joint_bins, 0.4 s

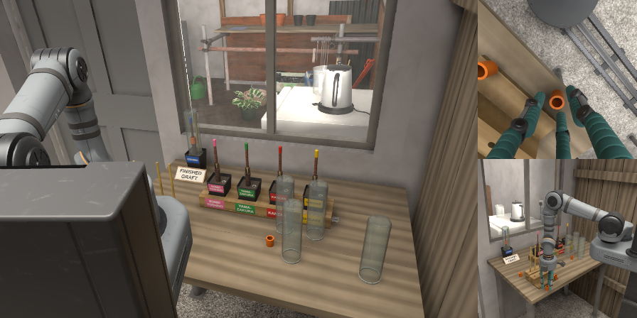R joints -87 79 68 113 -15 0 -52, 379 197 31, 0 0 -100, -96 27 0, 40. Torso joints 886. Base. Camera -339 -234 723, 87 8 -48, 6 -100 -5

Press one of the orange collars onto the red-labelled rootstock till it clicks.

127 129 134 123 128 128 128 0 128 128 128 128
